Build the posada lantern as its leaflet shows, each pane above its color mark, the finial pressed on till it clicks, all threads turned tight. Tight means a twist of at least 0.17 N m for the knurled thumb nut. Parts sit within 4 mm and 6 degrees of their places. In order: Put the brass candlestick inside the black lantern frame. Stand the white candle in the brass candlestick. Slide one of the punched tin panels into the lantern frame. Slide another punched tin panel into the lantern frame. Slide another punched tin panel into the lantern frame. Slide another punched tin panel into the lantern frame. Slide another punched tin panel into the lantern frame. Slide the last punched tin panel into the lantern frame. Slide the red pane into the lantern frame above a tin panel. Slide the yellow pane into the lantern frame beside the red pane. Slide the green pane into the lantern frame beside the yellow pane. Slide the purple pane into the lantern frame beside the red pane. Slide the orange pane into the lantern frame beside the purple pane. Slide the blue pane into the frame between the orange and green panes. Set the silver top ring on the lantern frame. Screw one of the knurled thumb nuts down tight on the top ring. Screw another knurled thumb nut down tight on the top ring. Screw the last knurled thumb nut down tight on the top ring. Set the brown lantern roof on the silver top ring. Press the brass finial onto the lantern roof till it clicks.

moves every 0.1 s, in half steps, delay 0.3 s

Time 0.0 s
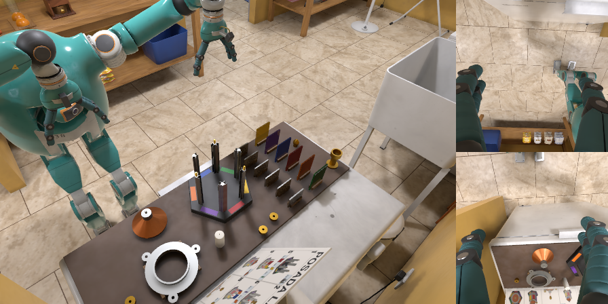C548 R402640396500600500578500563126t500425646i512574647m488574647e344593352 L494631467501600500423500436126t500575645i512426647m488426647e466605528

hold
R498492501e503508497 L498490501
R499472503497500499500e513514499 L497472503497500499500e501486502
R499454503497500497500e513506505 L497454503497500497500e501472502
R497446503e507494510 L497448503e500460500
R498450501e502488514 L498448501e499454498
R501464497e501494517 L501462497e497458497
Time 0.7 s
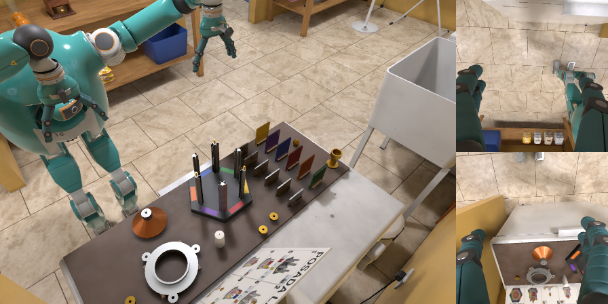C548 R402634396502600499578500563126t500425646i512574647m488574647e345594352 L494625468502600498423500436126t500575645i512426647m488426647e466602528

R503482497503500501500e497502517 L504482494503500501500e497464497
R505504496503500503500e502520510 L506504493503500503500
Re505520502 L505510496
hold
